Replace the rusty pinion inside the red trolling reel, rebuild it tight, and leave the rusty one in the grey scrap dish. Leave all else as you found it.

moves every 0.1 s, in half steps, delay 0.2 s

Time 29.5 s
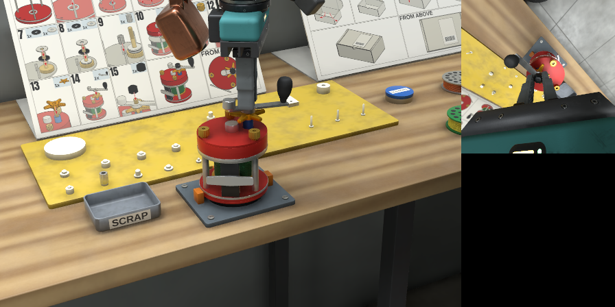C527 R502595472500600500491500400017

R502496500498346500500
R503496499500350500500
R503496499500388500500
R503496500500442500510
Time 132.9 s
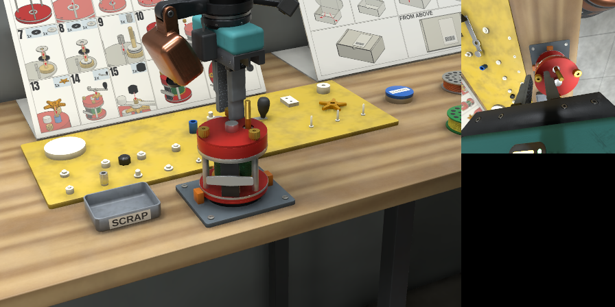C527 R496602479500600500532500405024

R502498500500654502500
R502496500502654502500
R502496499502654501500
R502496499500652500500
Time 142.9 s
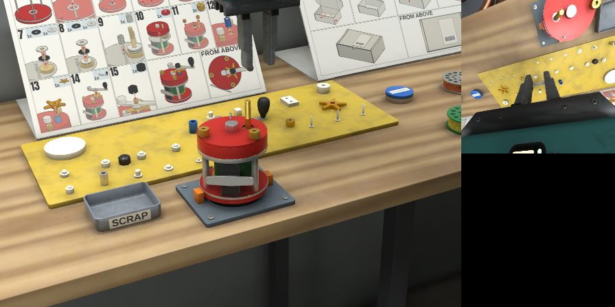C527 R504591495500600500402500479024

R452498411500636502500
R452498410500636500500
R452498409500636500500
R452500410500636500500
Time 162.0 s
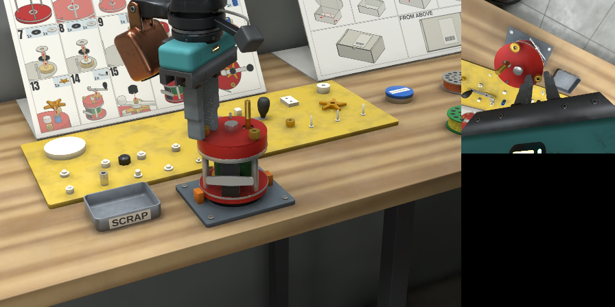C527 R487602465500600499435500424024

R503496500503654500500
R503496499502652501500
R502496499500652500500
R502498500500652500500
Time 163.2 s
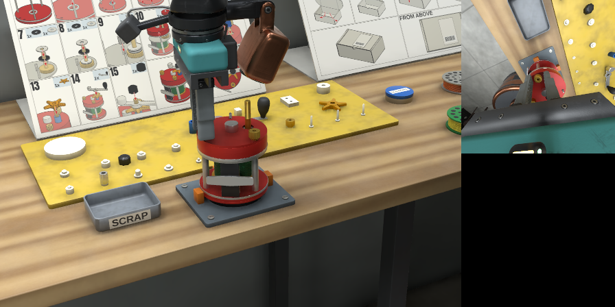C527 R487602465500600500482500598024

hold
hold
R502496500500454500485
R502496500500408500500
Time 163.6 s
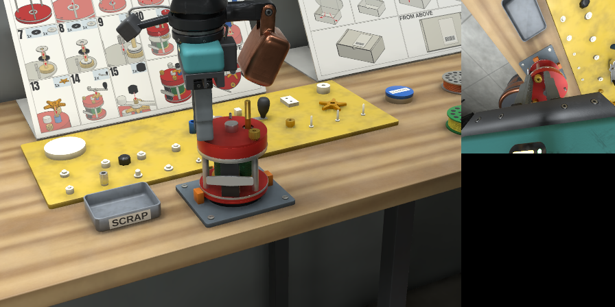C527 R487602465500600500484500599024

R502496500500368500500
R502496501500352500500
R503496499500346500500
R503496500500346500500
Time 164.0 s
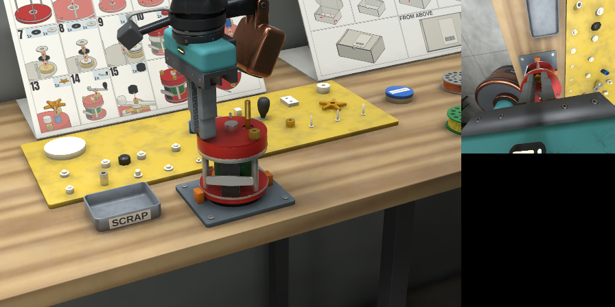C527 R487602465500600500435500576013

R503496500500344500505
R503496501500344500500
R502496500500344500500
R502496500498344500500
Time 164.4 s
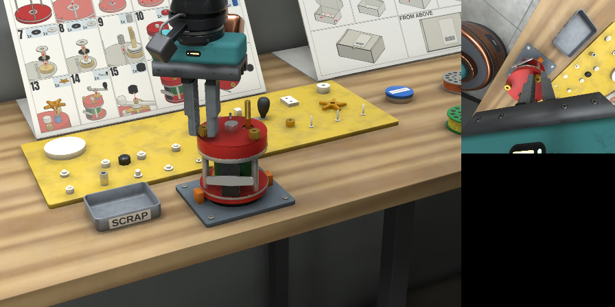C527 R488602465500600500400500503014

R502496500498344500500
R502496501500344500500
R502496501499344502500
R501496501499346501500
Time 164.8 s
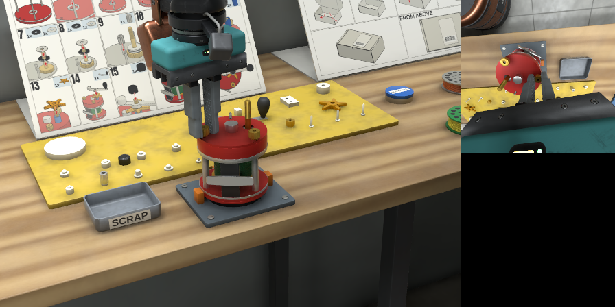C527 R488602465501600500438500422014

R502496499498346501500
R502496499498346501500
R502496500498344500500
R502496500498344500500
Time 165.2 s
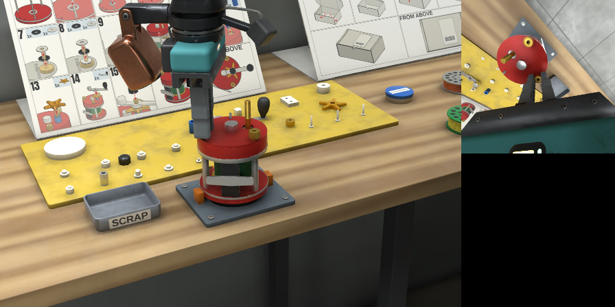C527 R488602465501600500505500400014

R502496501500344500500
R502496501499344502500
R501496498499344502500
R502496499500344500500
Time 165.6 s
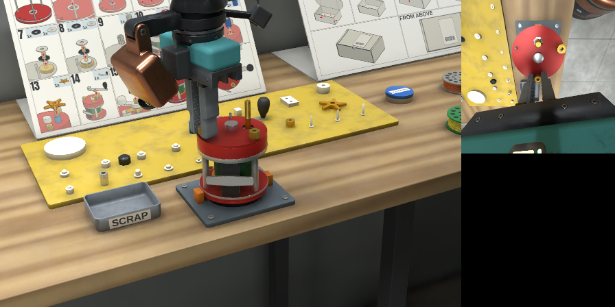C527 R488602465500600500577500436014

R502496499500344500500
R502496499500344500500
R502496500500344500500
R502496500500352500500
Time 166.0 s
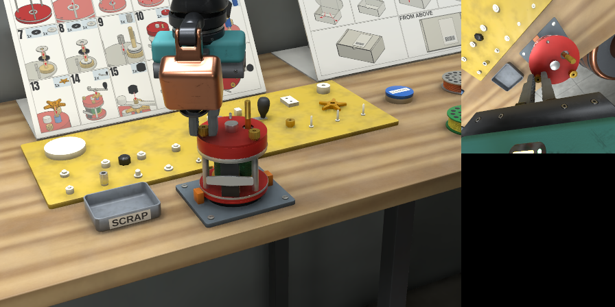C527 R488602465500600500599500514014

R503496499500390500500
R503496499500442500510
R503496500500518500500
R503498500500580500500
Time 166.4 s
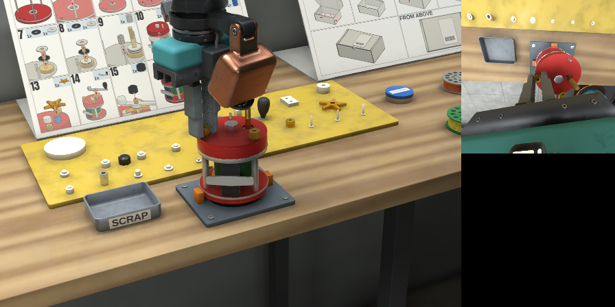C527 R487602465500600500571500571024

R503498500500624500500
R503498500500644500500
R503498499500650500500
R502496501500652500500
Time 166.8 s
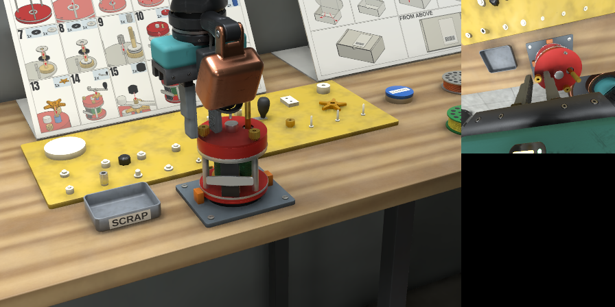C527 R488602465500600500596500528024

R502496500500654500500
R502496500500654500500
R502498499501654502500
R503498501501652502500
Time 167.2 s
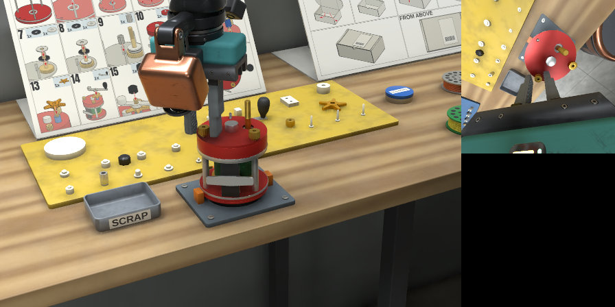C527 R487602465501600500586499449024

R503498500501652501500
R503496500500654500500
R503496499500654500500
R502498499500654500500
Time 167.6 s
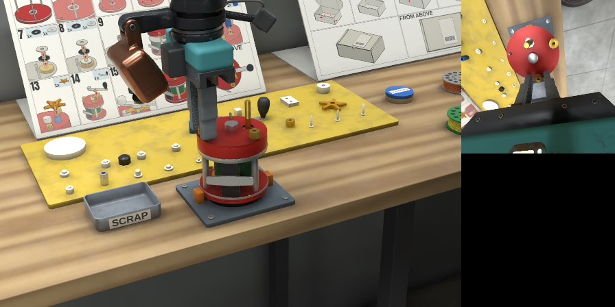C527 R487602465500600500523500403024

R502498500500652500500
R502498500500652500500
R503496501501652502500
R503496501503654501500
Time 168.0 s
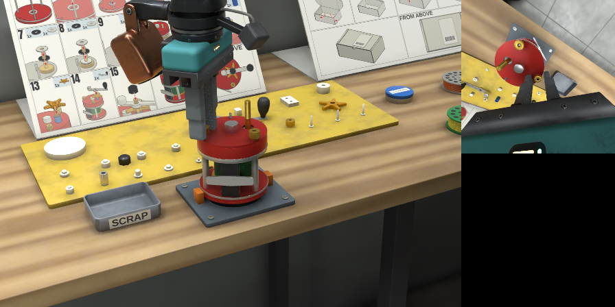C527 R487602465500600499436500423024

R503496500503654500500
R503498499500654500500
R503498499500654500500
R502498500500654500500
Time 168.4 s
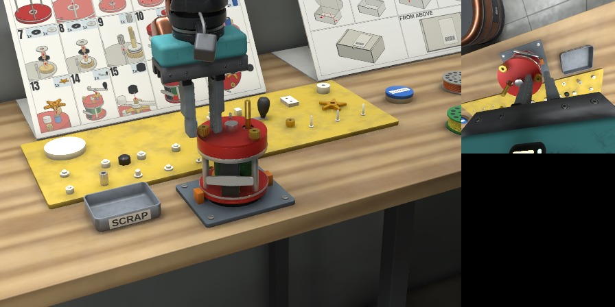C527 R487602465500600500401500484024

R502498500500652500500
R502498500500652500500
R502498499500652500500
R503496500500652500500
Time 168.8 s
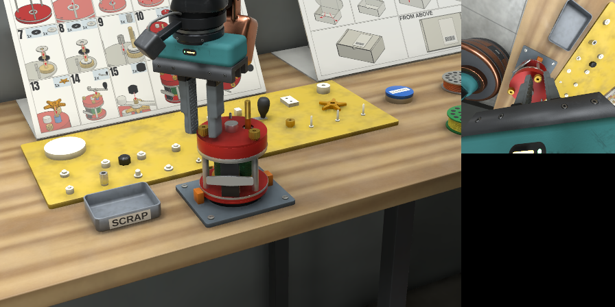C527 R487602465500600500420500560024

R503496500500626500500
R503496499500582500486
R503496499500512500500
R502498500500440500500
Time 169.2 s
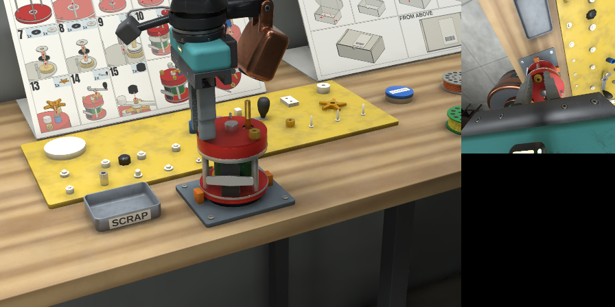C527 R487602465500600500478500598017

R502498500500388500500
R502498501500360500500
R502498501500350500496
R503498500500346500504
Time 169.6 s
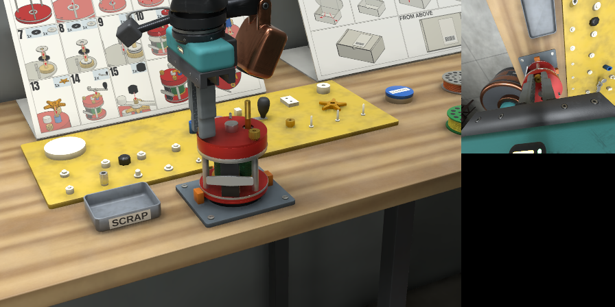C527 R487602465500600500433500574014

R503498500500344500500
R503498501500344500500
R502498499500344500500
R502498500500344500500
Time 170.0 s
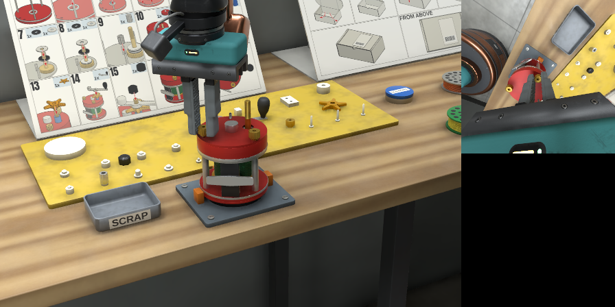C527 R488602465500600500401500512014

R502498500500344500500
R502498501500344500500
R502498501499344502500
R502498501499344502500
